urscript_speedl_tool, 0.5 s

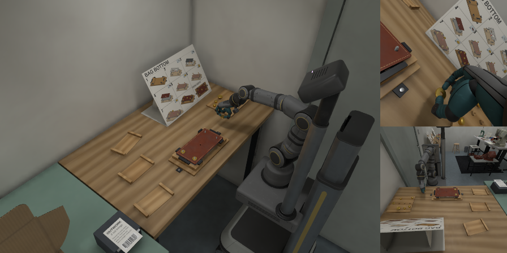R 175 938 1175, 0 100 1, -81 0 59, 8, tips 14 24 91, 15 52 92, 6 37 55. Base. Camera 1006, 1 65 76, 100 -1 0

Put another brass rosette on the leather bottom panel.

speedl(in_tool([0.190, -0.056, 0.002, 0.00, 0.00, -0.42]), a=5)
rq_move(255)
set_thumb([0.000, 0.000, 0.000])
set_index([0.000, 0.000, 0.000])
set_middle([0.000, 0.000, 0.000])
set_base([0.000, 0.000, 0.000])
